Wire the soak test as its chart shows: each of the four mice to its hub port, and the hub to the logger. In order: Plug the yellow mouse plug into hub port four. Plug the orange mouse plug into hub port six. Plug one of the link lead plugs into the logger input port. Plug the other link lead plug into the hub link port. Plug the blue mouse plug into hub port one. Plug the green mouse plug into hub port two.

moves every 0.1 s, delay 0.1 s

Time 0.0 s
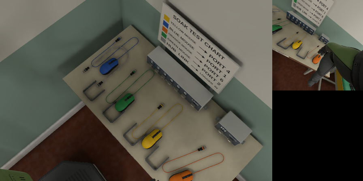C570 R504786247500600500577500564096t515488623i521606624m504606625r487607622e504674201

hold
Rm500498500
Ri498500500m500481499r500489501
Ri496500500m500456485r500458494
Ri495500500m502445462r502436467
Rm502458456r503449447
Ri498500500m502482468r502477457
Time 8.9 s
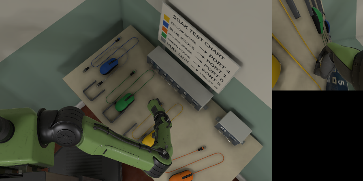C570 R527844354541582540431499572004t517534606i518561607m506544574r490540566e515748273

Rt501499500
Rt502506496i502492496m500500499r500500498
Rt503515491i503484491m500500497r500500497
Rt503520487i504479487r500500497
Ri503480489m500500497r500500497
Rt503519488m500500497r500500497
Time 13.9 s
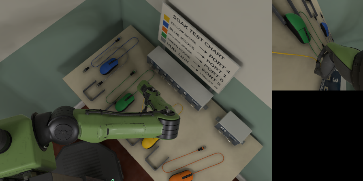C570 R513834372539589523429513569002t516535606i519559607m506545562r490544556e523729303

R500495500
hold
hold
hold
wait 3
R505500501501501501500
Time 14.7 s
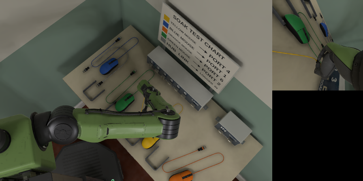C570 R513832372539589523429513569002t516535606i519559607m506545562r490544556e523728303

R511501503501502503500
R519503504502504505500
R524503505503505507500
R526502504504506507500
R524501503504505506500
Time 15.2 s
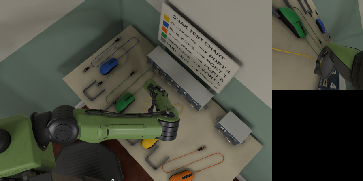C570 R521833374534591524432505573002t516535606i519559607m506545562r490544556e522730302

R521501500503505506500
R519501500503504505500
R517501502503503503500
R514501504503502501500
R510501504503501499500
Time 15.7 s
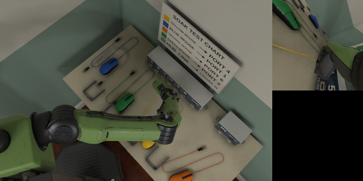C570 R531834375528592527438495578002t516535606i519559607m506545562r490544556e521734300

R505501504502501498500
R502501502502501498500
Rt500507497i501491494
hold
hold
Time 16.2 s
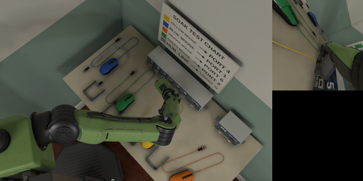C570 R534834376530591530439494579002t516535606i518559607m506545562r490544556e519737299

hold
hold
hold
R500500501499500497500
R501501502499501494500
R501501502499501495500
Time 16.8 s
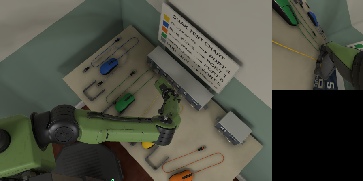C570 R534834376531590530439495579002t515535606i518559607m506545562r490544556e520737299

R502501502500500497500
R502501502501500499500
R502501502501500499500
R502500502
R502500502501500499500
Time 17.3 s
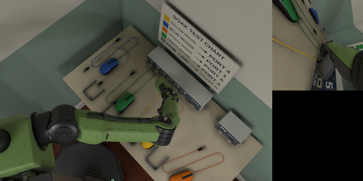C570 R535835377536588530439498579002t515535606i518559607m506545562r490544556e519738299

hold
hold
Rt500510495i502489493
Rt501512493i503487492
R500500501t501516491i503484490
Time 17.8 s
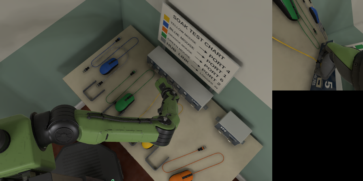C570 R535835378537588530439498579002t516535606i518559607m506545562r490544556e519738299

R501501501500500499500t502518490i504483488
R502501502t502520488i504481486
R502501503501500499500
R503500503501500499500t502521487i504480486
R504499503501500498500
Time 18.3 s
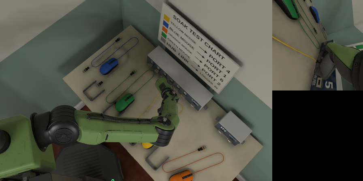C570 R536835378538587531439498580002t516535606i519559607m506545562r490544556e519740299

R506499503501500498500
R507499504
R508500505501500499500
R509500506501500498500t504522486i504481488
R510500506501500498500
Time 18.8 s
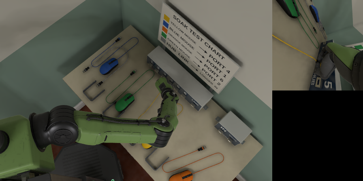C570 R537835379540585533439498579002t517535606i519559607m506545562r490544556e518741299

hold
hold
hold
R505500502499501500500
R502500501498501501500
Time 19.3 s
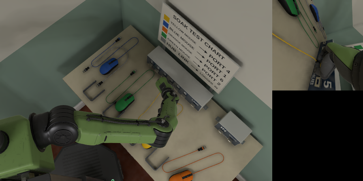C570 R537835380541585534439497579002t518535606i518559607m506545562r490544556e517742299

R500500499
R499500498498500502500
hold
hold
R500500500500500500500
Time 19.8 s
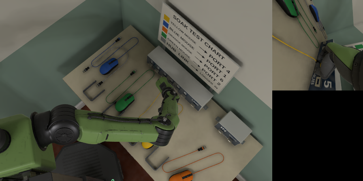C570 R537835379539586532439498580002t517535606i518559607m506545562r490544556e518740299

R501500501500500499500t503517490i504484491
Rt501506497i501494497
Rt500499500i500501500
R501501501500500500500t500498500i500502500
Rt500496500i500504500
Rt500495500i499505500
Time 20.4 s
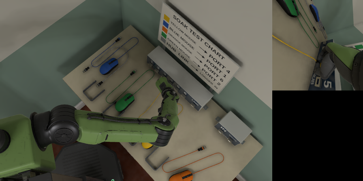C570 R537835379540586532439498580003t517534606i518559607m506545562r490544556e518740299

Rt500493502i499508501m500499505r500498504
Rt500496500i499505500m500498507r500497506
Rm500499508r500497507
Rm500500506r500499506
Rm500500505r500500504
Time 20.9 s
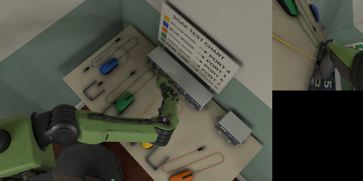C570 R537835380540586532439498580013t517527607i517567607m506543569r490541561e518740299

Rr500500503
hold
hold
R500497499499500501500
R499495499498500502500
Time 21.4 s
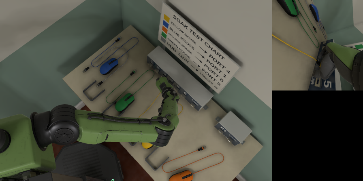C570 R537835379540586532439498580013t517527606i517567607m506543574r490540566e518740299

R499494499498499502500
R499495499498499502500
R498495499498499502500
R498494499497499502500
R498494498497499503500
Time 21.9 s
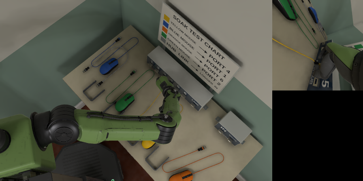C570 R536833379536588530438499579013t517527606i517567607m506543574r490540566e520736301

R498494498497499503500
R497494497496499504500
R496493496496499504500
R496493496495499505500
R495493496495499505500
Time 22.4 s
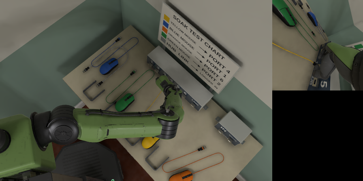C570 R535830377530592524437500578013t517527606i517567607m506543574r490540566e522730303

R495494496495499505500
R495496496496499504500
hold
hold
hold
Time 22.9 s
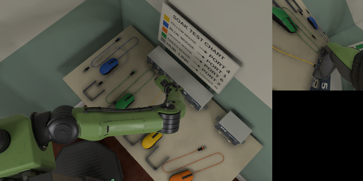C570 R533828375524595519436501577013t517527606i517567607m506543574r490540566e523725307

B499500499
B491500493
B477500483
B462501472
B450501464
B443502458
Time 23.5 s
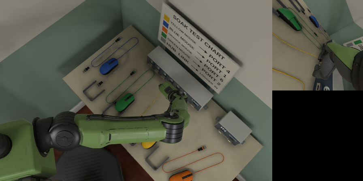C570 R540828362525595517440502580013t517527606i517567607m506543574r490540566e527724293

R500499498500500500500 B441502457
B446502460
B456501468
B470500478
R499500504 B487500490
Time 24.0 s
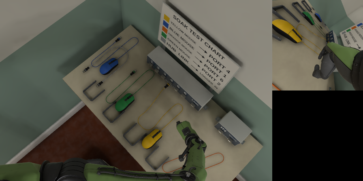C570 R558828312527595514452501588013t517527606i517567607m506543574r490540566e535725248

hold
hold
hold
hold
hold
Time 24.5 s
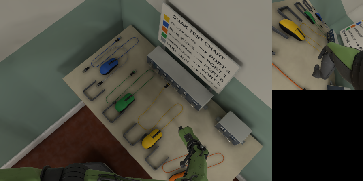C570 R559828309528595513453502588013t517527606i517567607m506543574r490540566e535724243

R499500500
hold
hold
hold
hold
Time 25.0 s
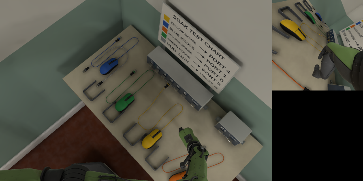C570 R559828308528595513454501589013t517527606i517567607m506543574r490540566e535724243

R504500499501500499500
R510500499501501498500
R518502497503502495500
R524504494504502493500
R530508490506503491500
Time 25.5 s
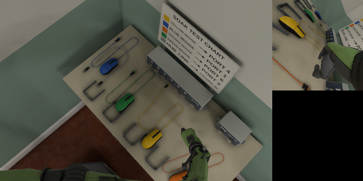C570 R563828307531594514455501589013t517527606i517567607m506543574r490540566e535726242

R533510487506504490500
R529513485505504490500
R523513486503504491500
R515512489502503493500
R509509492501502495500
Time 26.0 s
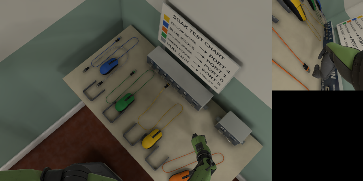C570 R578833301546587520460500592013t517527606i517567607m506543574r490540566e530738237

R504505496
hold
hold
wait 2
R497503499
R495507497
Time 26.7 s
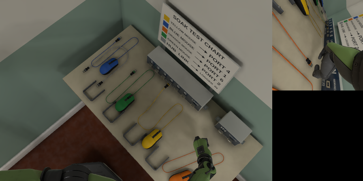C570 R581835299550584520462501593013t517527606i517567607m506543574r490540566e528742237

R492512495501500500500
R492515495501501499500
R493516496501501498500
R497513499501501497500
R499509500501500497500
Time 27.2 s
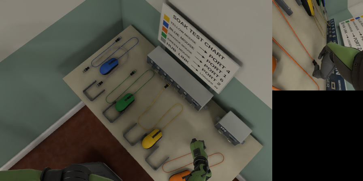C570 R578841297551583520463500593013t517527606i517567607m506543574r490540566e525747235

R499507500501500498500
hold
R499502500i500499501
hold
Rt501505501i500496501
hold
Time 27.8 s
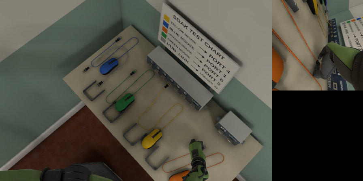C570 R577844297554581522463500593013t517527606i517566607m506543574r490540566e523751236

Rt501504500i501496500
Ri501495500
Rt501502500
Rt500499500
Rt500497500i500495500
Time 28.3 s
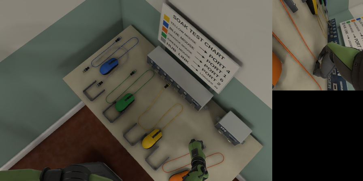C570 R577844298554581522463499593007t517532606i518564608m506543574r490540566e523751236

hold
Ri500495500
Ri501495500
Rt500499500i501494500
hold
Rt501504499i501495498
Rt501514495i502488493m500500498r500500498
Rt502521489i504481487m500500497r500500497
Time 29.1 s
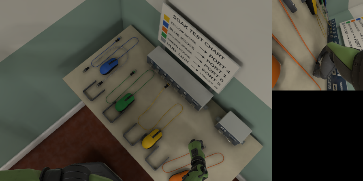C570 R577844298554581522463499593006t518531606i518559608m506543574r490540566e523751236

Rt502521489i504482488m500500497
Ri504481488m500500497r500500497
Rm500500497r500500497
Rt503520487i505480486m500500497
Rm500500497r500500497
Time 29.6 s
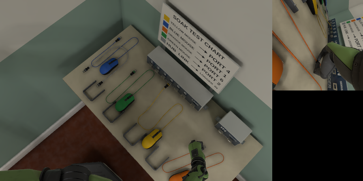C570 R577844297554581522463500593001t518535606i519558608m506543569r490540561e523751236

hold
R501501498m500500497r500501497
R501498498499500501500
R501495498499500502500
R501493499499500502500t502518488i504481487m500501498r500501498
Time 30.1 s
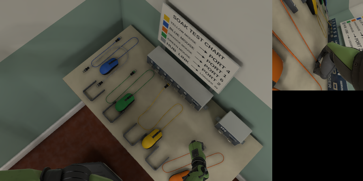C570 R577843297553582521463500593001t519534606i518558607m506543565r490541557e523750235

R501491500499499502500t500514491i503485491m500501498
R500490500499499502500t500509494i502489494m500501498r500501498
R500489500499499503500t500508495i502491495m500501498r500501499
R501488500498499504500m500501499
R497488500497498505500
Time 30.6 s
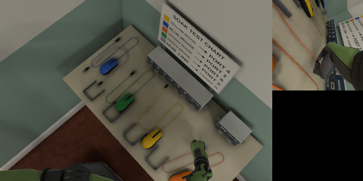C570 R578839297549585520462500592002t518534606i519558608m506545562r490543555e526745235

R491488501497496505500
R485491501497494505500
R479494500497492505500
R474497498497490505500
R470498496497488505500
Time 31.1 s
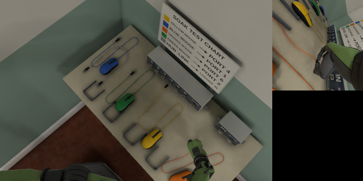C570 R570835297540590519453502588003t518534606i520558608m506545562r490543555e531736235

R467499495497488506500
R467499494497489506500
R472499494497491505500
R480499495498493504500
R488499497499496503500
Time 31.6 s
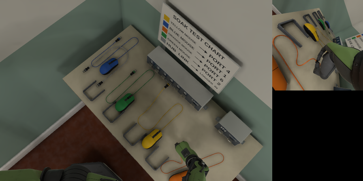C570 R555835294528594521437501578003t518534606i520558608m506545562r490543555e533730235

R494499499
R498499500500499500500
hold
R500500500500500500500
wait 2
R500496500e500496500
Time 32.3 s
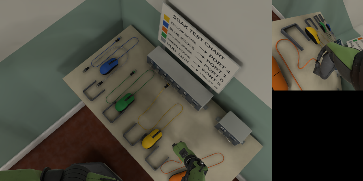C570 R553834294525594521435500576003t518534606i520558608m506545562r490543555e533729235

R500491500e500491500
R500489500e500489500
R499493499e500493500
hold
hold
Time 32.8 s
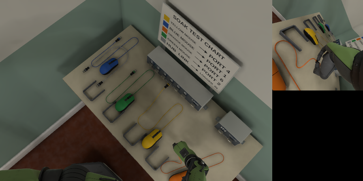C570 R553831294525594521435500576003t518534606i520558608m506545562r490543555e533725235

hold
hold
Rt502508496i500490494m500500501
B508500508
B523500523
R499500503 B539501540
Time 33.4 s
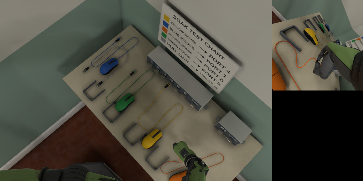C570 R552831295525594522435500576003t519534606i519558607m506545563r490543555e533725236

B550502552
R498500507 B554503556
B550502550
B538502538
B521501521
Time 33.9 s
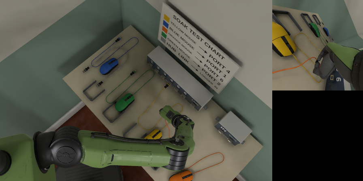C570 R536831342521595525423501564003t519534606i518557607m506545563r490543555e527725280

R501499495
R502500495t500510494r500500501
Rt500509495i502491495
hold
hold
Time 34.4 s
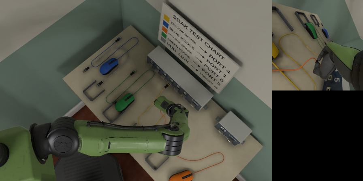C570 R532831350520594526421500561003t519534606i518558607m506545563r490543556e525725289

hold
hold
hold
hold
hold
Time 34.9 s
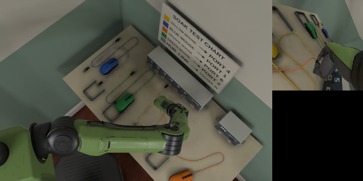C570 R532831350520594526421500561003t519534606i519558608m506545563r490543556e524726289

hold
hold
hold
R500502500
R500508500e500508500
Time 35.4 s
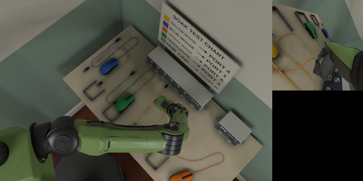C570 R532831350520594526421500561003t519534606i519558608m506545563r490543556e524726289

R500514500e500515500
R500516500e500516500
R500511500e500511500
hold
hold
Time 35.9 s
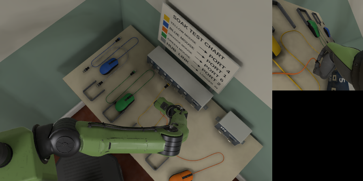C570 R532837350520594526421500561003t519534606i519558608m506545563r490543556e525731289

hold
hold
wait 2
R505499502500501499500
R510497504500502498500
R518496508501504497500
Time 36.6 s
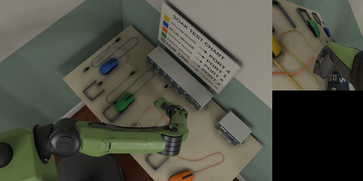C570 R532837351521594526421501561003t519534606i519558608m506545563r490543556e525731289

R522496509502505496500
R524496509502506496500
R522495508502505496500
R520496508502504496500
R517497507502504496500
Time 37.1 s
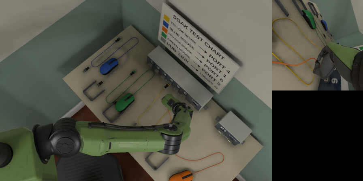C570 R543835355528592526426504568003t519534606i519558608m506545563r490543556e524732291

R513498506503503496500
R510499506503501496500
R506501504503501496500
R504501503502501497500
R502500502502500498500
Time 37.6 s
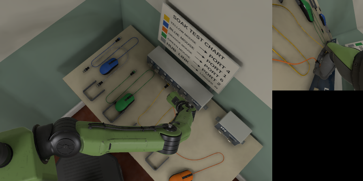C570 R550834358536589529430505571003t519534606i519558608m506545563r490543556e524734291

hold
R499500500
hold
hold
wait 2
R501501501501500500500
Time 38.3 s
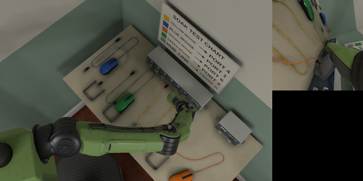C570 R550834359537588530430505571003t519534606i519558608m506545563r490543556e523735290

R502502501502499499500
R502502501502499499500
R502501502502500499500
R502500502502500498500
R502500502
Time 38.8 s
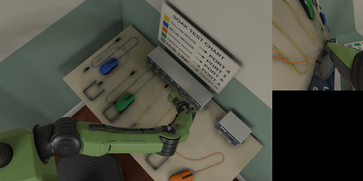C570 R551834359538586533429504571003t519534606i519558608m506545563r490543556e522737290

R502500501501500499500
R502501502501500499500
hold
hold
hold
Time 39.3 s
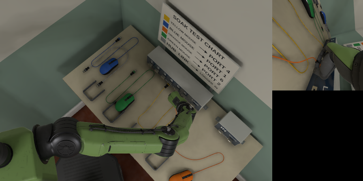C570 R552835360540585535429504571003t519534606i519558608m506545563r490543556e522739290

hold
R501500501501500499500
R502500502
R503500502501500498500t500510494i502490494
R504499503501500498500t500512493i502488493
R505499503502500498500t500514492i502486491
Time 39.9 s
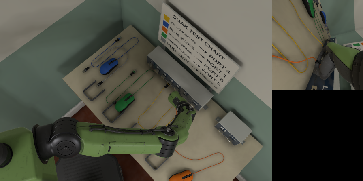C570 R553835360541584536429504571003t519534606i520558608m506545563r490543556e522739290

R505499504t500516490i501484489
R506499505501500498500t500518489i501482488
R507499505501500498500t501520488i504480487
R509499505502500498500i504481487
R508499505
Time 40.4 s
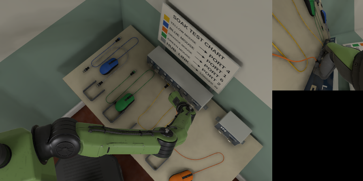C570 R554835361543582538429504571003t519534606i519558607m506545563r490543556e521741289

Rt501520487
R506499504
hold
hold
R503500503499501500500
R501500501498500501500
